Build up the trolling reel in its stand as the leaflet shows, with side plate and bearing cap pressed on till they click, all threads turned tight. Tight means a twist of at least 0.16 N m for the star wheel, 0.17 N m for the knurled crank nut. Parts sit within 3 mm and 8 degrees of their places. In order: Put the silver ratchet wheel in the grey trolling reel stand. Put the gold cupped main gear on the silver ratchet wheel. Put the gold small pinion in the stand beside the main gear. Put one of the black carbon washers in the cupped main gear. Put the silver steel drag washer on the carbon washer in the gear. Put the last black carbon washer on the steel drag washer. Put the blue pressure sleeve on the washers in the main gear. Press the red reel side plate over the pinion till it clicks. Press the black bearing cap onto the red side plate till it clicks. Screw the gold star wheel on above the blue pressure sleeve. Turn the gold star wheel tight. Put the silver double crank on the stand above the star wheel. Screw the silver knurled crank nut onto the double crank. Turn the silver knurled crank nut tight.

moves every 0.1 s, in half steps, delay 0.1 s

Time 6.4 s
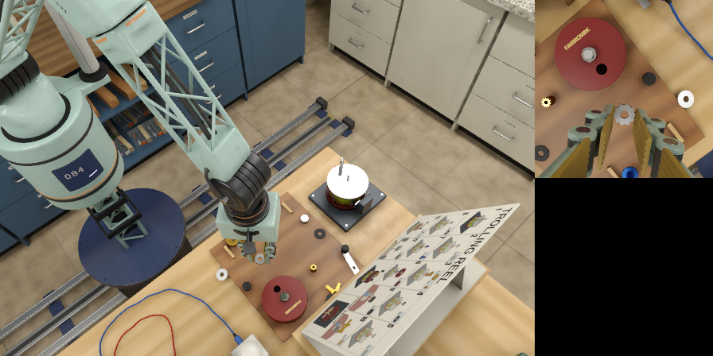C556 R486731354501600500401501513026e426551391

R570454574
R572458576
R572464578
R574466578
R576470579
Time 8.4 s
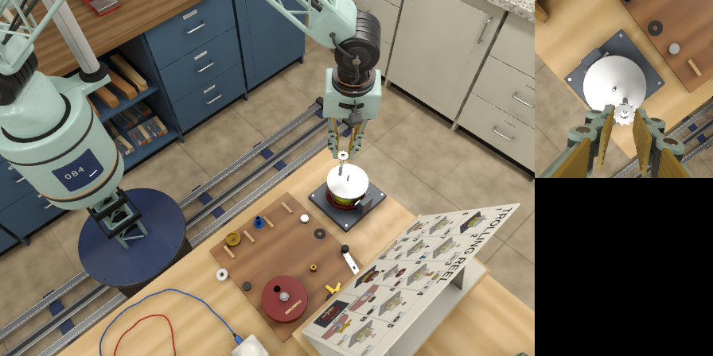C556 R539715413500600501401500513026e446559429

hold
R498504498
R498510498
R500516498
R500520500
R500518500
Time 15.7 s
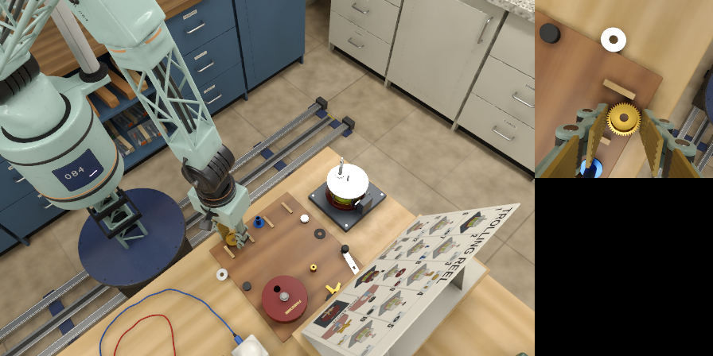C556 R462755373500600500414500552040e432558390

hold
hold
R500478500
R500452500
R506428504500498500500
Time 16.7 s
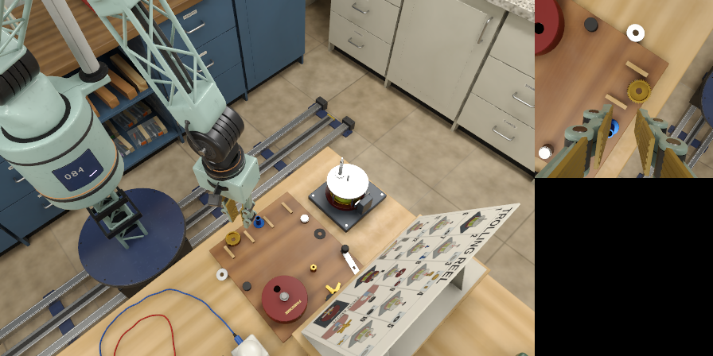C556 R472732378500600500410501543031e422543401

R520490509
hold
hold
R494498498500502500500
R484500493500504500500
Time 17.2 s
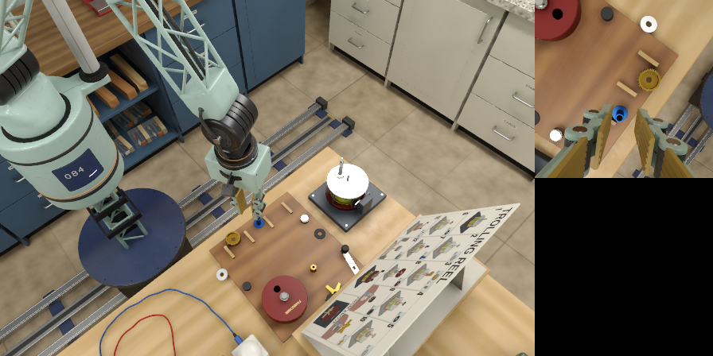C556 R476729380500600500409500541031e423543405

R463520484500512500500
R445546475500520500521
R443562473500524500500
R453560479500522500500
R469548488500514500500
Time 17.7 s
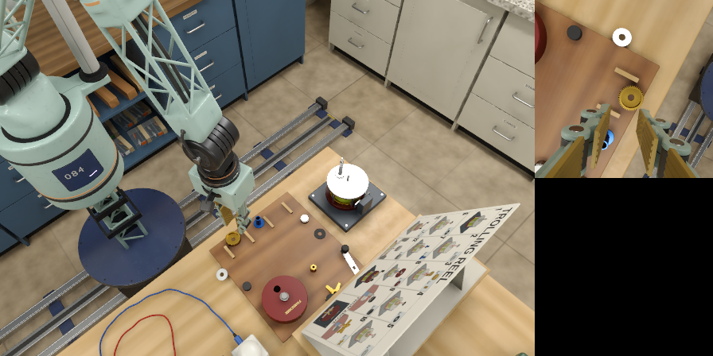C556 R465739375500600501416499554043e423545398

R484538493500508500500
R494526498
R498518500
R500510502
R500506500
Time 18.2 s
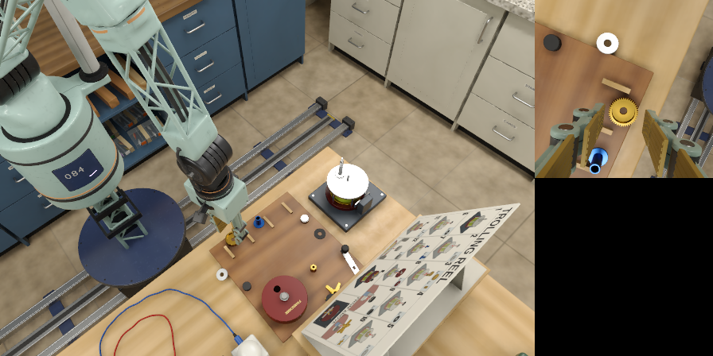C556 R462747374500600501419499559052e427551392

hold
hold
hold
R500512500498500500500
R500524500
R500530500
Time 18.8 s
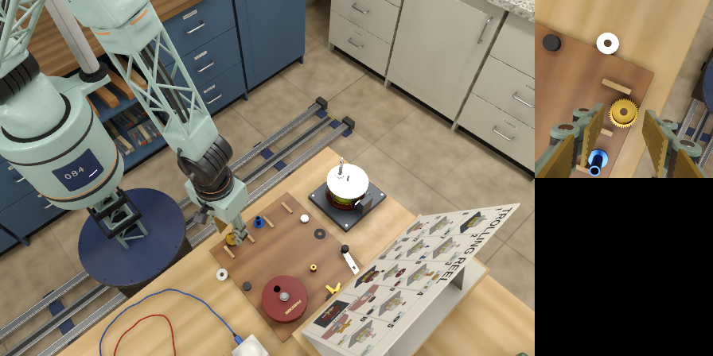C556 R462749373500600500419500559052e429554392

R500526500
R500520500
R500514500
R500506500
hold
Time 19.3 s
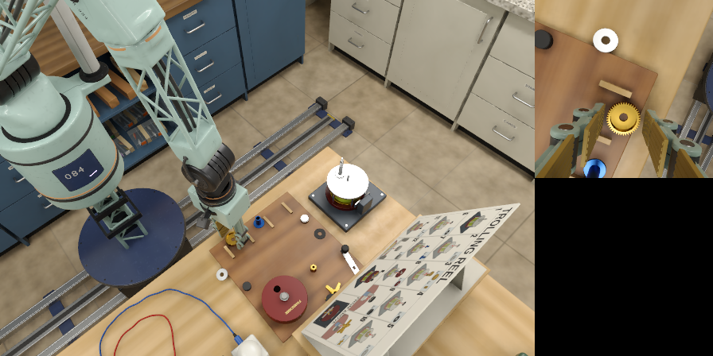C556 R462755373500600500419500559052e432557390

hold
R500500500500500500479
hold
hold
hold
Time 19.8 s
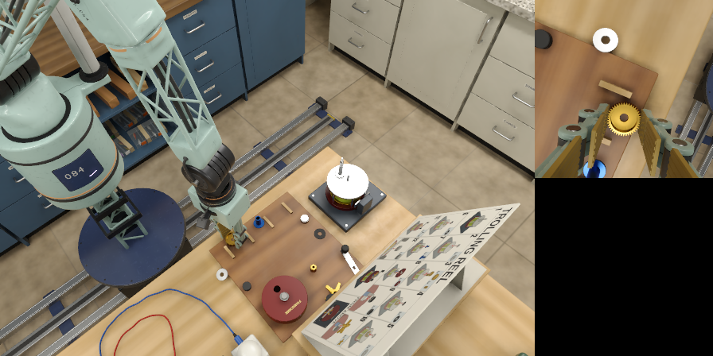C556 R462755373500600500419500559040e432558390

hold
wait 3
R500476500
R502452500
R508428504500496500500
R520422509500492500500
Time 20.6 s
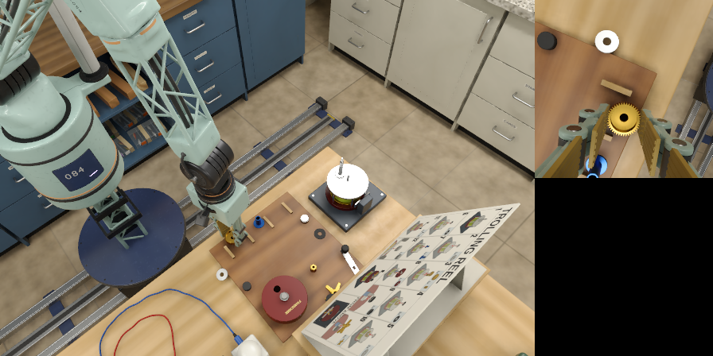C556 R462748374501600500419501558040e426551394

R541420520500488502500
R560426530500482502500
R576440536502478502500
R584448539502478502500
R590454541502476500500
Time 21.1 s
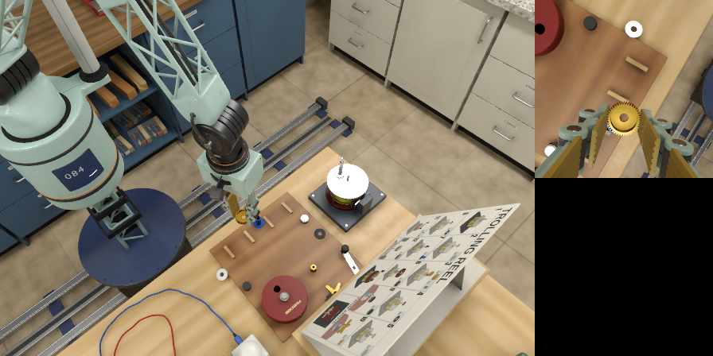C556 R476729381499600499411500546040e423542407

R590458543502476498500
R592464543502476496500
R594466544502474496500
R594468546500474498500
R592472545500476498500
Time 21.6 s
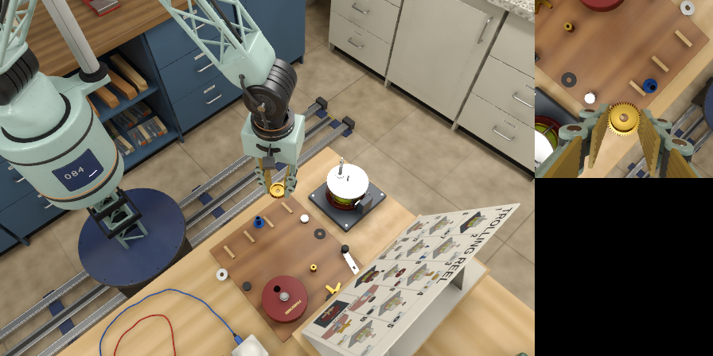C556 R498719391499600500404499526040e428543415

R594476546500476496500
R596476544502478496500
R596478546502480496500
R592484543500482496500
R582492539500488496500
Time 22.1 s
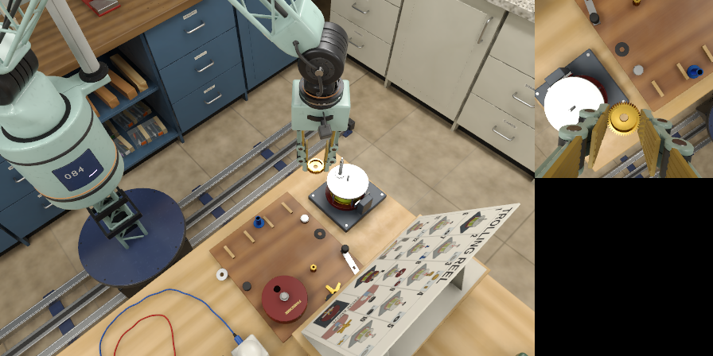C556 R523711404499600500400499505040e437550424

R568498532500494496500
R547508521
R525516511
R510518505
R502516502
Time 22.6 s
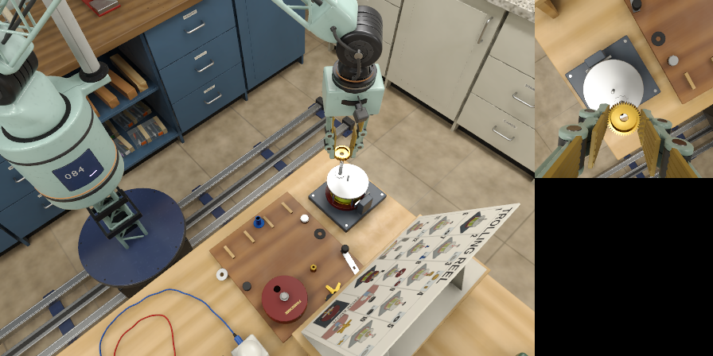C556 R539711412499600499400499499040e445557429

R498510500
R500506498
hold
R500502500
hold
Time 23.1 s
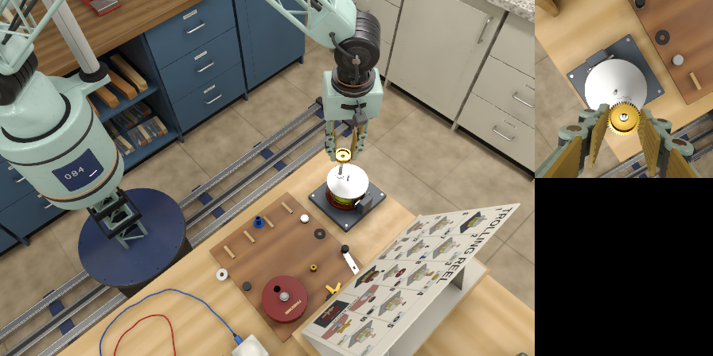C556 R539714412500600500400500499040e446558429

R500500500500498500500
hold
hold
R500504500502502500500
R498510500
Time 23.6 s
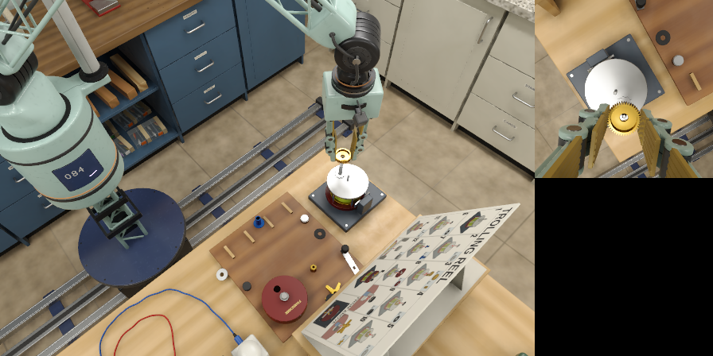C556 R539714412500600500400500498040e446558428

R500516500
R500518500
R500518500
R500514500
R500506500
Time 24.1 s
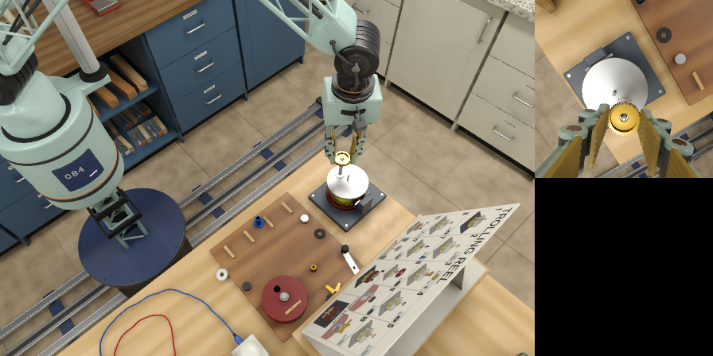C556 R539719412500600501400500499040e448561428

hold
hold
R500522500
R500548500
R500562500
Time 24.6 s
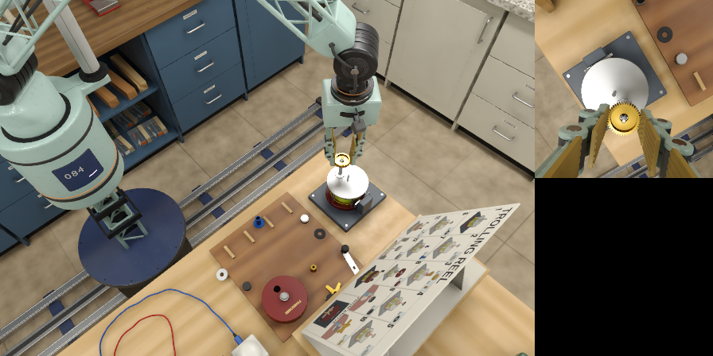C556 R539720412500600500400500499040e449562428

R500556500
R500540500
R500526500
R500510500
R498502500500500500500
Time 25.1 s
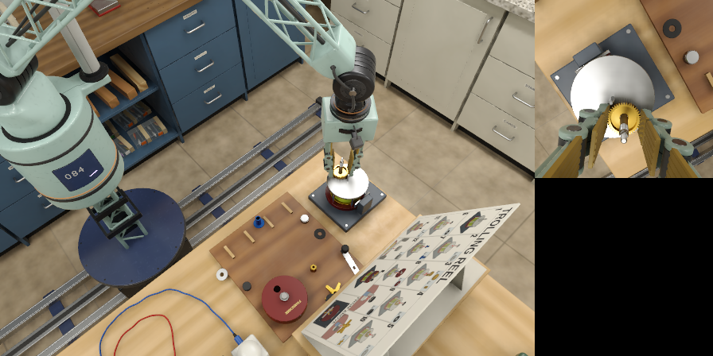C556 R539734412500600501400500499040e454569427

hold
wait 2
R500502500500500500510
R500502500500500500508
hold
hold
